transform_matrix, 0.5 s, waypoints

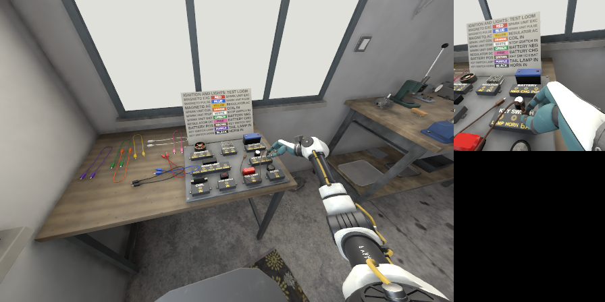R 592 -379 62, 16 68 -72, 98 -17 7, 0, tips 17 36 125, 16 57 126, 6 45 63, -10 43 56, -22 42 51. Base. Camera 97 -11 594, 72 -20 -67, -25 -97 2
matrix: 0.075 0.984 0.163 0.592 0.717 -0.167 0.677 -0.379 0.693 0.066 -0.718 0.062; gripper: 0.000; thumb: 0.017 0.036 0.125; index: 0.016 0.057 0.126; middle: 0.006 0.045 0.063; ring: -0.010 0.043 0.056; little: -0.022 0.042 0.051
base: 0.000 0.000 0.000

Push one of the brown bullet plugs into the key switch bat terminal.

matrix: 0.078 0.984 0.161 0.593 0.718 -0.168 0.676 -0.381 0.692 0.063 -0.719 0.057; thumb: 0.017 0.055 0.118; index: 0.019 0.037 0.118; middle: 0.006 0.045 0.062
